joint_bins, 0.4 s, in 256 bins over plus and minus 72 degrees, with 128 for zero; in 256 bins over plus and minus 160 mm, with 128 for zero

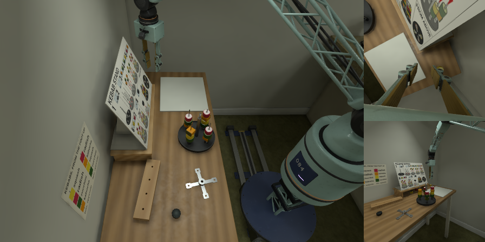R joints 47 53 71 0 58 -91, 682 -694 164, -2 2 -100, 70 -71 -3, 50. Torso joints 158. Base. Camera 821 286 874, -20 -61 -77, -96 26 5

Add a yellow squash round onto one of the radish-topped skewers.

130 144 103 128 137 123 73 128 128 128 128
